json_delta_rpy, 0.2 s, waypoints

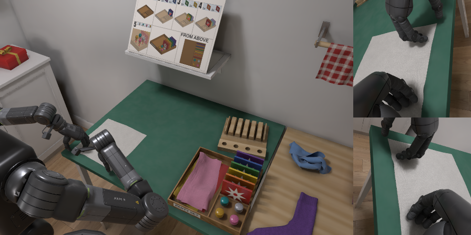R 348 -59 22, -11 -13 -99, 63 76 -17, 46, tips 15 16 124, 22 76 125, 4 78 125, -12 78 122, -28 80 110. L 348 125 21, -11 13 -99, -63 76 17, 45, tips 15 -16 124, 22 -75 126, 4 -78 125, -12 -78 122, -28 -80 109. Base. Camera -122 -721 956, 63 40 -67, 52 -86 -3

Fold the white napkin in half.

{"right": {"position": {"x": 0.2, "y": 1.8, "z": 5.4}, "rotation": {"roll": 1.1, "pitch": -0.8, "yaw": 4.4}, "grip": 0.58, "thumb": {"thumb_x": 0.0, "thumb_y": -4.1, "thumb_z": 0.0}, "index": {"index_x": -0.6, "index_y": 5.7, "index_z": 0.0}, "middle": {"middle_x": 0.0, "middle_y": 4.0, "middle_z": 0.0}, "ring": {"ring_x": 0.0, "ring_y": 4.5, "ring_z": 0.0}, "little": {"little_x": 0.0, "little_y": 4.4, "little_z": 0.0}}, "left": {"position": {"x": 0.3, "y": -0.8, "z": 5.5}, "rotation": {"roll": -1.0, "pitch": -0.6, "yaw": -4.0}, "grip": 0.57, "thumb": {"thumb_x": 0.0, "thumb_y": 4.1, "thumb_z": 0.0}, "index": {"index_x": -0.1, "index_y": -4.3, "index_z": -0.5}, "middle": {"middle_x": 0.4, "middle_y": -4.0, "middle_z": 0.0}, "ring": {"ring_x": 0.0, "ring_y": -4.0, "ring_z": 0.0}, "little": {"little_x": 0.5, "little_y": -2.6, "little_z": 0.0}}, "base": {"forward": 0.0, "left": -0.2, "turn_left": 0.0}}
